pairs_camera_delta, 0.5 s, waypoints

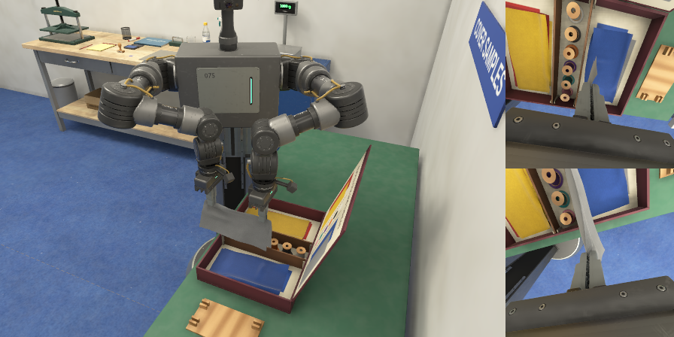R -136 108 1182, 0 83 56, -44 50 -75, 2. L 32 153 1114, 0 83 56, -43 50 -75, 2. Base. Camera 1752, 0 -83 -56

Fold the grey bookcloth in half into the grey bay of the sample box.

R: position x=+0 y=-2 z=+1 rotation rx=-0.1 ry=-0.4 rz=-0.3 grip=+2 | L: position x=+0 y=-2 z=+1 rotation rx=+0.1 ry=-0.2 rz=-0.2 grip=+1
